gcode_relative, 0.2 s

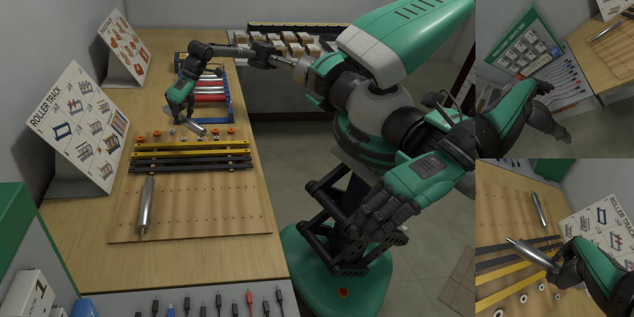R 571 -331 150, -6 -7 -100, 93 37 -8, 14, tips 15 26 124, 15 67 126, 7 45 63, -10 42 56, -22 42 51. L 419 344 302, 0 0 -100, -99 17 0, 96, tips 15 12 123, 21 -106 124, 4 -106 125, -13 -107 122, -28 -104 102. Base. Camera 827 559 710, -36 -70 -62, -90 43 4

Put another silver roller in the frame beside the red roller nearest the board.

T1 G91 G1 X-25.4 Y-40.1 Z0.3 A-0.4 B1.0 C7.3 S0.5
